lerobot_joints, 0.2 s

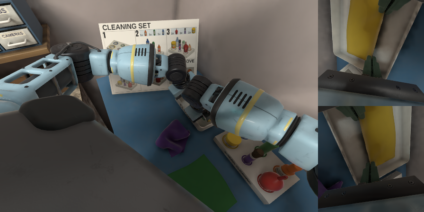R joints 111 -9 -101 70 61 -86 20, 554 78 9, 38 -18 -91, 80 -42 42, 2. L joints 102 42 -86 95 63 -61 -60, 611 184 9, 38 -19 -90, -80 42 -43, 2. Torso joints 369. Base. Head 36 52. Camera 188 44 483, 50 36 -79, 59 -81 0
{"right_j1.pos": 110.9, "right_j2.pos": -8.6, "right_j3.pos": -100.8, "right_j4.pos": 69.5, "right_j5.pos": 60.8, "right_j6.pos": -85.6, "right_j7.pos": 20.5, "right_grip.pos": 2, "left_j1.pos": 101.9, "left_j2.pos": 41.8, "left_j3.pos": -85.7, "left_j4.pos": 95.1, "left_j5.pos": 63.2, "left_j6.pos": -61.2, "left_j7.pos": -60.1, "left_grip.pos": 2, "t1.pos": 368.8, "forward.pos": 0.0, "left.pos": 0.0, "turn_left.pos": 0.0, "pan.pos": 36.0, "tilt.pos": 52.0}

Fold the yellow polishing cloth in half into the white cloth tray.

{"right_j1.pos": 110.7, "right_j2.pos": -8.6, "right_j3.pos": -100.9, "right_j4.pos": 69.8, "right_j5.pos": 60.8, "right_j6.pos": -85.9, "right_j7.pos": 20.7, "right_grip.pos": 0, "left_j1.pos": 101.8, "left_j2.pos": 42.0, "left_j3.pos": -85.7, "left_j4.pos": 95.3, "left_j5.pos": 62.9, "left_j6.pos": -61.3, "left_j7.pos": -59.6, "left_grip.pos": 1, "t1.pos": 368.8, "forward.pos": 0.0, "left.pos": 0.0, "turn_left.pos": 0.0, "pan.pos": 35.9, "tilt.pos": 52.0}
